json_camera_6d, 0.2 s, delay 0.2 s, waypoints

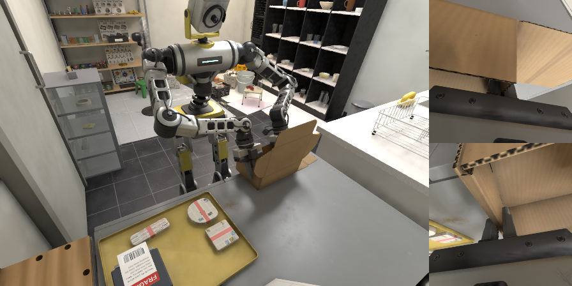R 154 130 875, 23 96 16, 86 -27 42, 9. L 332 71 1003, 23 96 15, 86 -28 42, 2. Base. Camera 1451, 2 -82 -57
{"right": {"position": [0.154, 0.130, 0.875], "rotation": [-0.449, -0.041, 0.893, 0.864, -0.273, 0.422], "gripper": 0.009}, "left": {"position": [0.332, 0.071, 1.003], "rotation": [-0.451, -0.035, 0.892, 0.862, -0.276, 0.425], "gripper": 0.002}, "base": [0.000, 0.000, 0.000]}

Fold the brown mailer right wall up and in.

{"right": {"position": [0.153, 0.133, 0.874], "rotation": [-0.441, -0.046, 0.896, 0.870, -0.270, 0.414], "gripper": 0.004}, "left": {"position": [0.332, 0.071, 1.004], "rotation": [-0.454, -0.045, 0.890, 0.863, -0.273, 0.426], "gripper": 0.018}, "base": [0.001, 0.000, 0.000]}
